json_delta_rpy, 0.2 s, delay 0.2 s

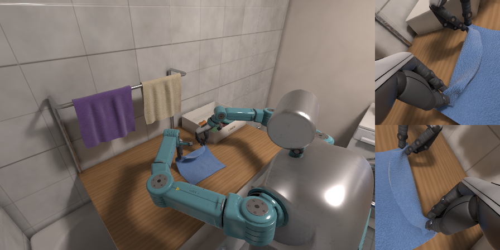R 635 -102 79, -9 2 -100, 79 61 -6, 1, tips 14 34 126, 21 50 126, 4 51 126. L 636 73 80, -9 -2 -100, -74 67 5, 3, tips 15 -33 126, 21 -52 126, 4 -51 127. Base. Camera 4 574 762, 64 -57 -51, -67 -74 -1

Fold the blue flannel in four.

{"right": {"position": {"x": 0.5, "y": -0.1, "z": 0.3}, "grip": 0.00}, "left": {"rotation": {"roll": 0.0, "pitch": -0.2, "yaw": 0.0}, "grip": 0.00}}
